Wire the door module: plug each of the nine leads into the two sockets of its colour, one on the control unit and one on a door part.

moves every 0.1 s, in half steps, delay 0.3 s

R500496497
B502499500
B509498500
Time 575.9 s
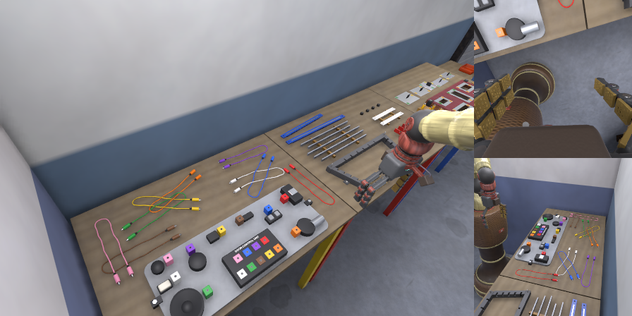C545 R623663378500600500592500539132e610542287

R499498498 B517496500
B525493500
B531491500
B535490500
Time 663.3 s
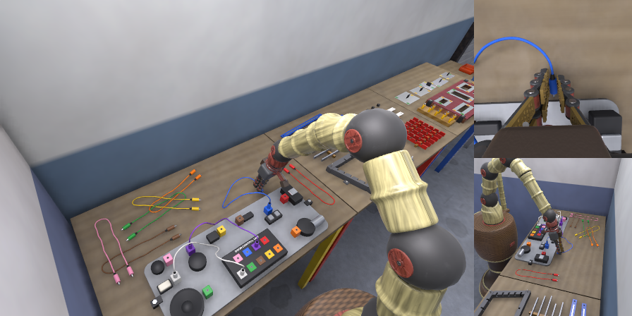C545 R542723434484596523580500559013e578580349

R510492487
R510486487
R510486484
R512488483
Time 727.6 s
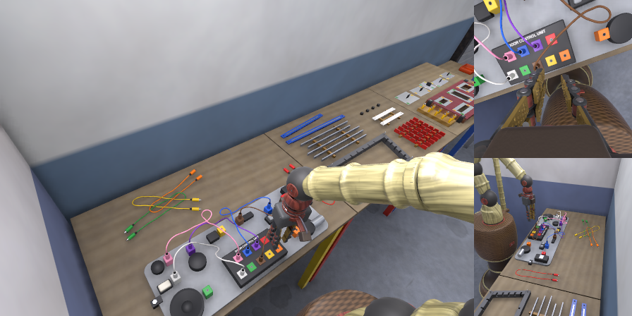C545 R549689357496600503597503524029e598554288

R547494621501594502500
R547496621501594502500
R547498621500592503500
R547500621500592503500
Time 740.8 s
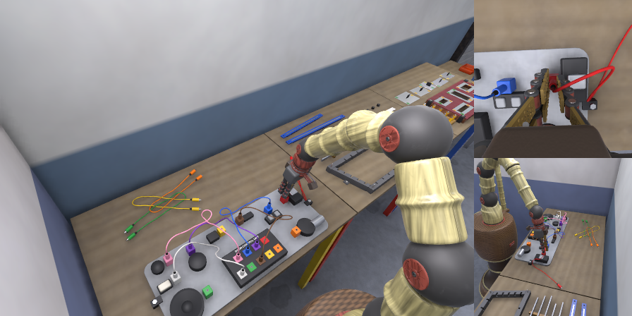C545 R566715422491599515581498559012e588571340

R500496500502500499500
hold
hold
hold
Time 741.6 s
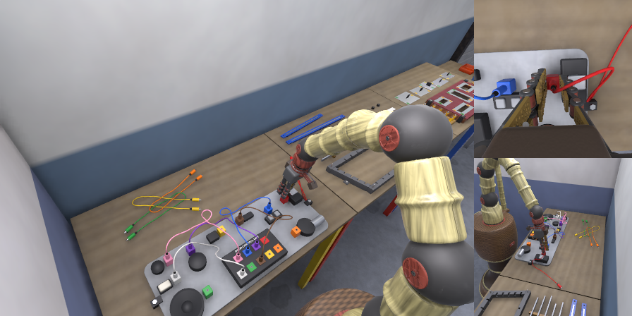C545 R566715422491598515580498559023e588571340

R515402490507490502500
R513400510503476495500
R514422540502454486500
R517448563501432479500
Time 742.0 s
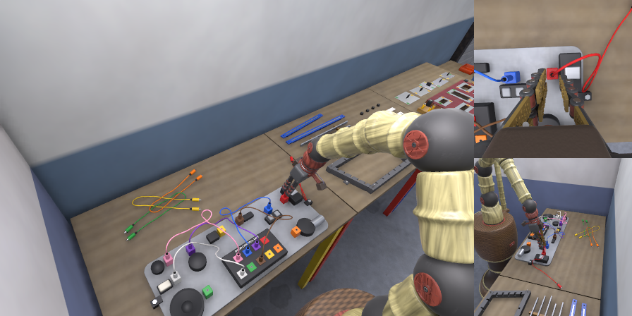C545 R569700418486596523579497562023e593563325

R521472575501418476500
R522484577504414476500
R521490575504412479500
R520492574503412478500
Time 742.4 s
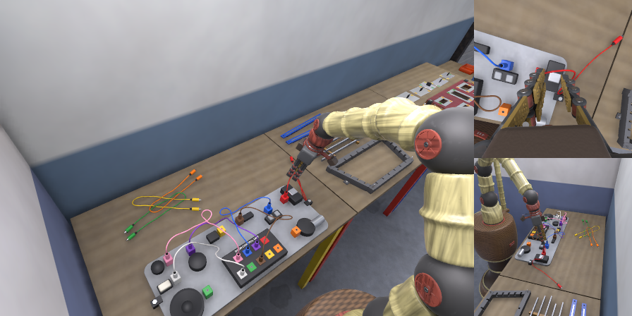C545 R572688428489597519549489586028e593562326

R521496575501412479500
R521500575501412482500
R519508576501412482500
R520520574499412483500
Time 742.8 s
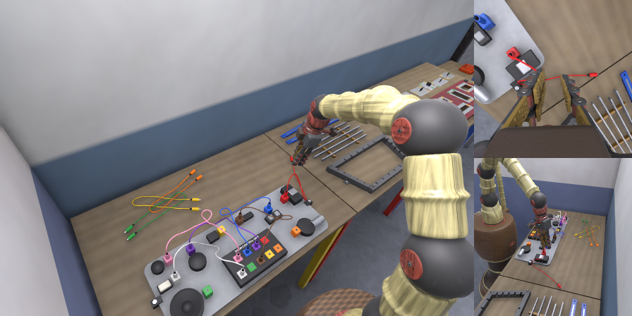C545 R576687445493599514484485597028e593568340

R518540572499414486500
R517560570497418487500
R514580557499432488500
R509592541499450493500
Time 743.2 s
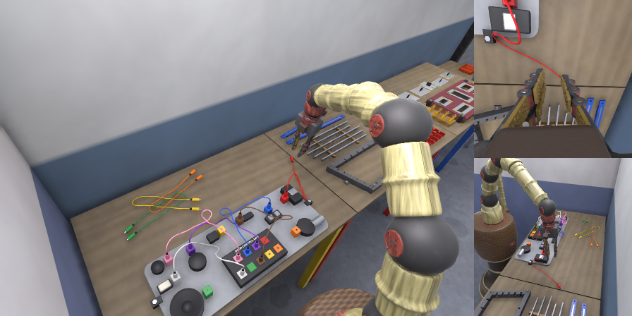C545 R580691462498600509426492566028e592578356

R506578521501470494500
R502552509503486498500
R500522500
hold
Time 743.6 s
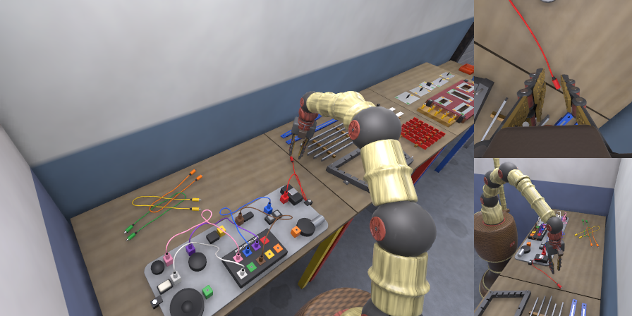C545 R583709474501600506404499526028e592593372

R499496496500500500500
hold
hold
hold
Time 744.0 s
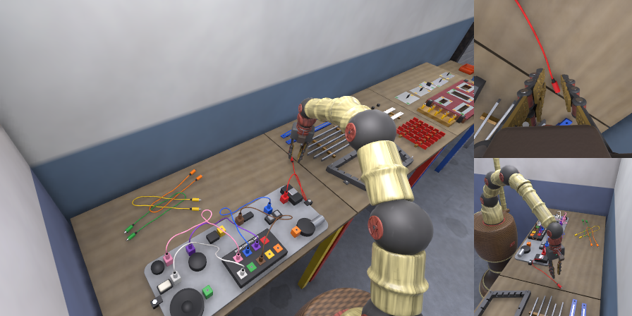C545 R583714474501600507403499523028e592597375

hold
R498496497
R496496495
hold
hold
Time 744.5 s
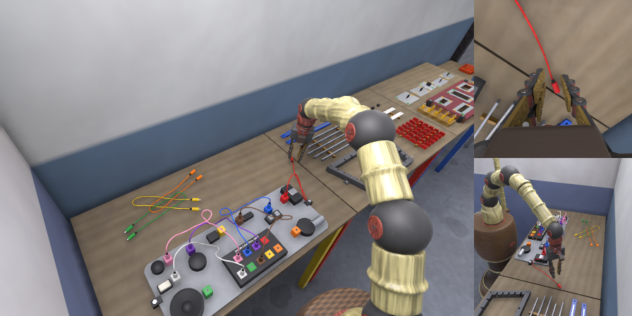C545 R583714474501600507403500523028e591597375

hold
R501502504
R503512513502500499500
R504526525
R505532532503498500500
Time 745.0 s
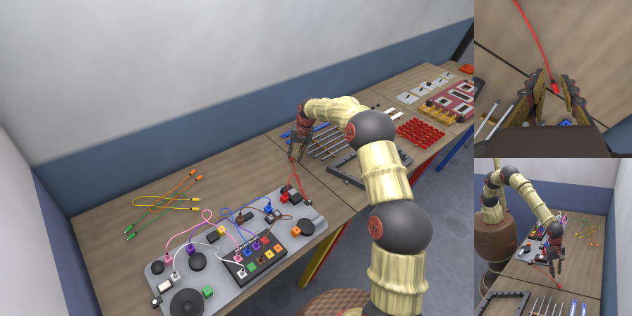C545 R583714475501600507403500523028e591598375

R503536530
R501532524
R500528513502500499500
R500522503
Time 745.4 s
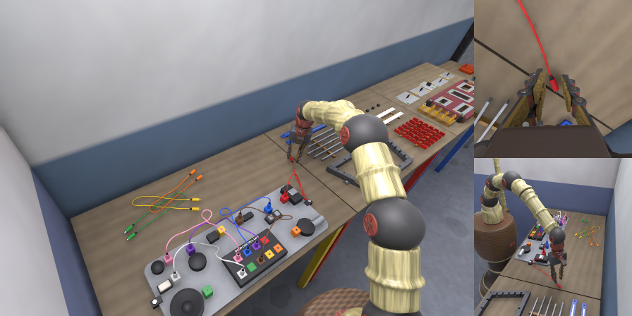C545 R583721480501600508402500522028e591603379

R500514497
R500506497
R499502498
hold
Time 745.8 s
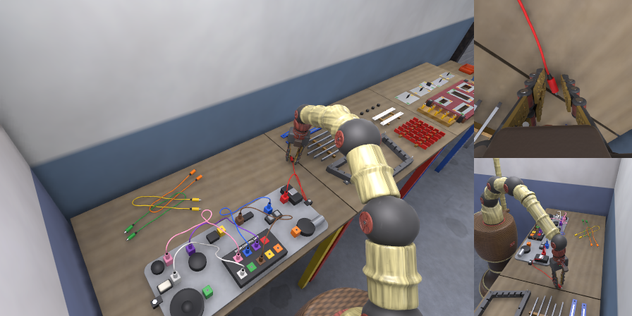C545 R584727483502600508402500522028e591610383

R499498498500500500484
hold
hold
hold
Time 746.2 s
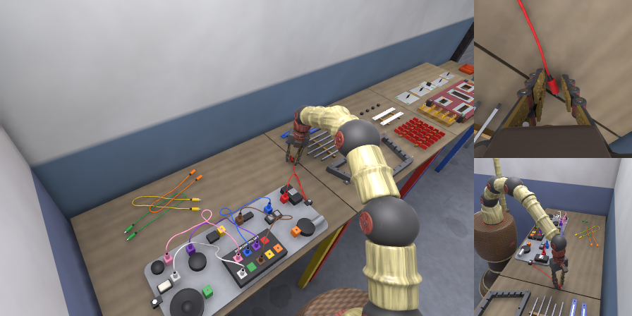C545 R584728483502600508402500522028e591610383

R498498497
hold
hold
hold
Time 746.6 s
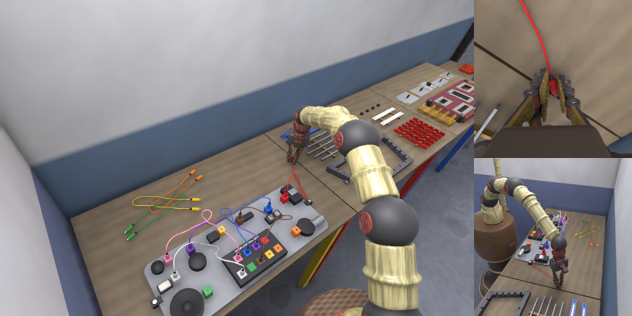C545 R584728483502600508402500522014e591611384

R499480496
R498460494501502502500
R491424489501508502500
R485398481501514502500
R471384469504528505500
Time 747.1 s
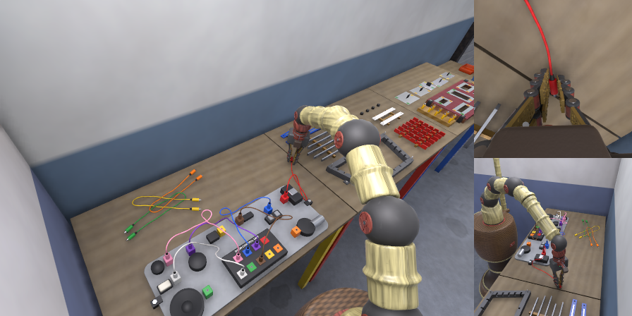C545 R584728483502600508402500522014e591610383

R460388455503542508500
R444402442503556510500
R431418432501568514500
R421440422501578517500
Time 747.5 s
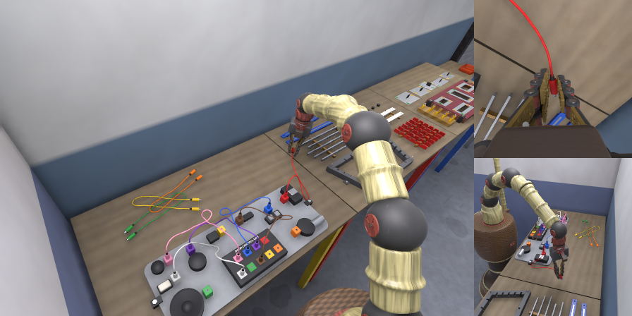C545 R580709480501599510406497534014e590597375

R415458414501586517500
R411476409499590518500
R410486411499590521500
R410500411497592525500
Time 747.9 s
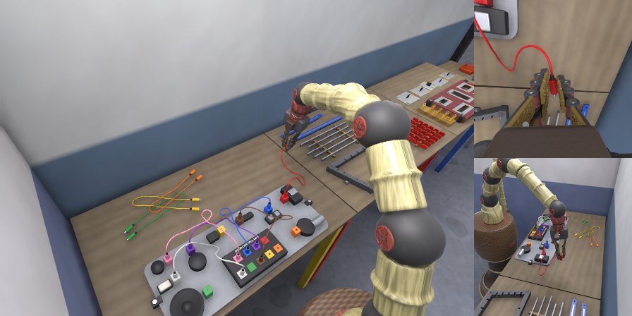C545 R567691466496599513434488574014e587581360

R410508411495592527500
R414524413495588527500
R419540416494584525500
R425560424493576523500
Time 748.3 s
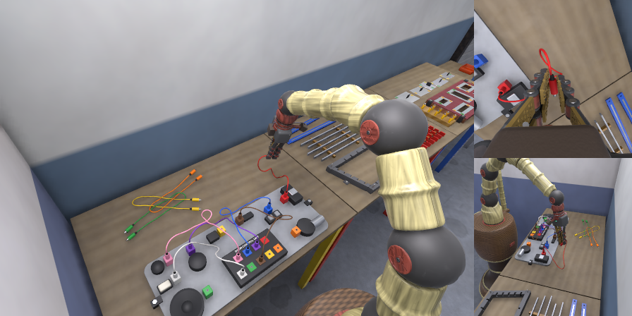C545 R547688447492598517497482598014e581572345

R434576435493566521500e464514503
R451594450494552518500e463526521
R466602466495536514500e464538536
R483588478497520510500e470540536
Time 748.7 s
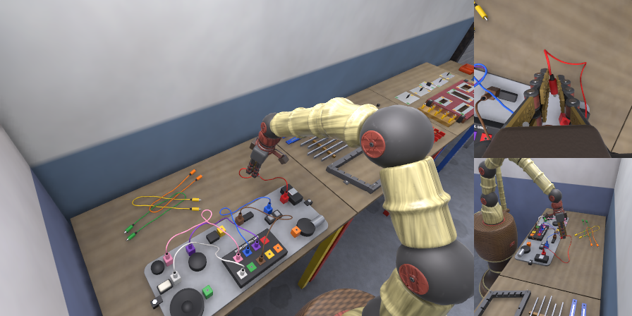C545 R529697429487597521558490581014e576569336

R493558491499510506500e479530529
R501528494e488520520
Re494512512
hold
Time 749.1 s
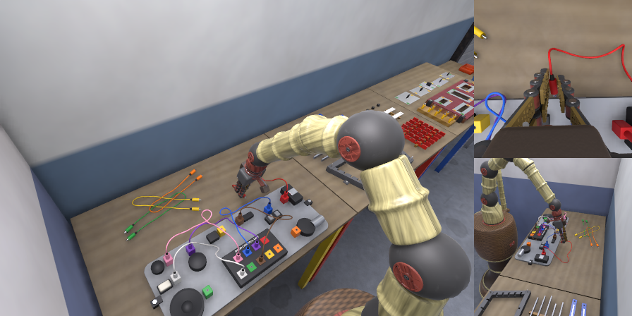C545 R521717420484596522580499561014e569575340

hold
hold
hold
R503498500
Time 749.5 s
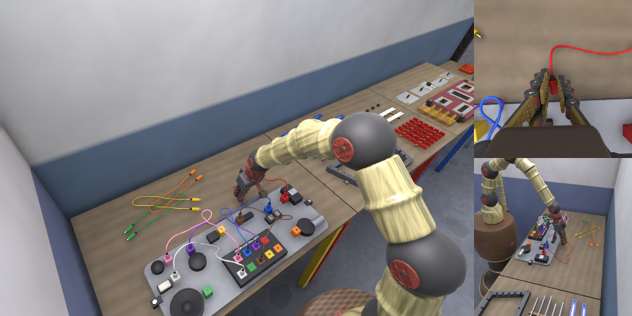C545 R521721420484596523581500559013e568577342

R504498502
hold
hold
hold
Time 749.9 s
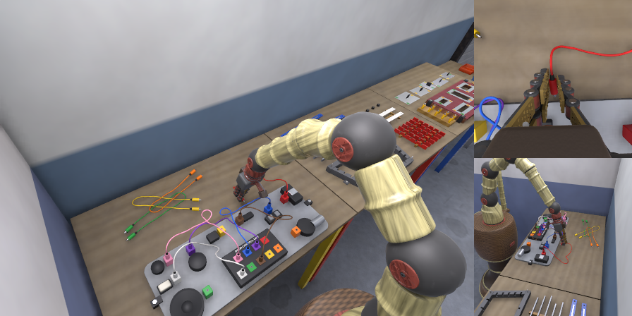C545 R521721420484596522580500559013e568577342

R512498503
R525502509
R533506513
R535510513
R528512503
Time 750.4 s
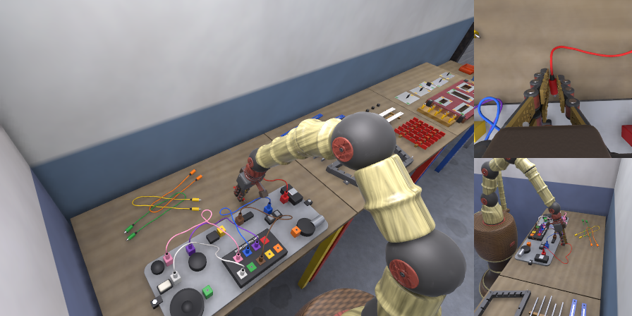C545 R521721421484596523580500559013e568577342

R518512494
R512504486
R510496487
R510488490
